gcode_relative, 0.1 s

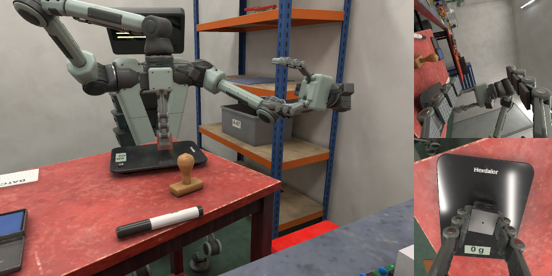R 568 -127 783, 0 0 -100, 95 -30 0, 37. L 716 83 907, 6 -97 22, 1 22 98, 80. Camera 1227 -346 978, -85 43 -28, 46 89 -2

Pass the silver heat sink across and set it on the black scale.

T1 G91 G1 X-0.3 Y-0.5 Z-2.3 A0.0 B0.0 C0.0 S24.9
